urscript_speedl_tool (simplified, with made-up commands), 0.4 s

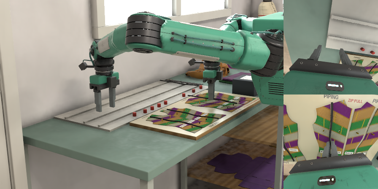R 283 485 1787, 0 100 0, 38 0 93, 4. L -143 443 1537, -1 100 -1, 61 1 80, 62. Base. Camera 532, -1 25 97, 100 2 0

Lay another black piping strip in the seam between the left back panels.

right: speedl(in_tool([-0.002, 0.000, 0.010, 0.00, 0.00, 0.00]), a=5)
right: rq_move(255)
left: speedl(in_tool([0.000, 0.000, 0.000, 0.00, 0.00, 0.00]), a=5)
left: rq_move(111)
set_base([0.000, 0.000, 0.000])
